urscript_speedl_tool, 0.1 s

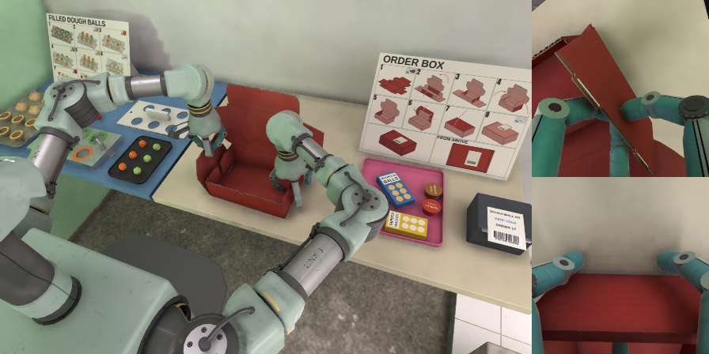R 21 773 606, 9 100 -3, -79 5 -61, 79, tips 0 -48 147, 41 24 146, -40 23 145. L -219 677 696, -4 100 3, -92 -5 40, 0, tips 0 11 131, 5 -4 132, -5 -4 132. Base. Camera 1593, -6 76 65, 100 8 0

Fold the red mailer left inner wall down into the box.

speedl(in_tool([0.000, 0.000, 0.000, 0.00, 0.00, 0.00]), a=5) # right
rq_move(83) # right
set_thumb([0.000, 0.000, 0.000]) # right
set_index([0.000, 0.000, 0.000]) # right
set_middle([0.000, 0.000, 0.000]) # right
speedl(in_tool([0.000, 0.000, 0.000, 0.00, 0.00, 0.00]), a=5) # left
rq_move(238) # left
set_thumb([0.000, 0.000, 0.000]) # left
set_index([0.000, 0.000, 0.000]) # left
set_middle([0.000, 0.000, 0.000]) # left
set_base([0.000, 0.000, 0.00])
